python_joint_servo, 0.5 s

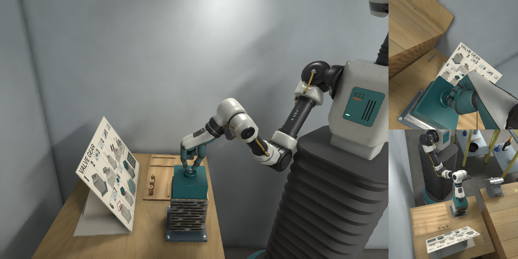R joints 25 1 108 -21 -98 27, 507 -295 246, 4 0 -100, 81 -58 4, 0, tips 13 38 124, 16 58 125, 7 44 69, -10 42 62, -22 41 56. Torso joints 401. Base. Camera 942 199 698, -60 -68 -43, -77 63 8
arm.servo_j([0.440, 0.011, 1.891, -0.359, -1.719, 0.464])
arm.gripper.move(0.000)
arm.move_thumb(0.013, 0.038, 0.124)
arm.move_index(0.016, 0.058, 0.125)
arm.move_middle(0.007, 0.044, 0.069)
arm.move_ring(-0.010, 0.042, 0.062)
arm.move_little(-0.022, 0.041, 0.056)
torso.move(0.401)
base.move(0.000, 0.000, 0.000)

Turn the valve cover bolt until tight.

arm.servo_j([0.440, 0.011, 1.890, -0.357, -1.716, 0.467])
arm.move_thumb(0.005, 0.039, 0.124)
arm.move_index(0.028, 0.056, 0.125)
arm.move_middle(0.007, 0.044, 0.068)
arm.move_little(-0.022, 0.041, 0.055)
